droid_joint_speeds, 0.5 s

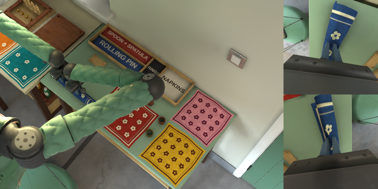R joints 87 37 -120 121 69 -65 16, 565 -95 41, 0 0 -100, -97 26 0, 11. L joints 86 28 -118 115 73 -65 -14, 597 21 41, 0 0 -100, 97 -26 0, 11. Torso joints 734. Base. Camera -160 -813 1809, 43 19 -88, 42 -91 0

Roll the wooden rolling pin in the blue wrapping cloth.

[0.02, 0.01, 0.00, -0.09, 0.06, 0.03, -0.11, 0.90, 0.00, -0.04, 0.01, -0.11, 0.06, 0.02, -0.08, 0.90, 0.003, 0.000, 0.000, 0.000]
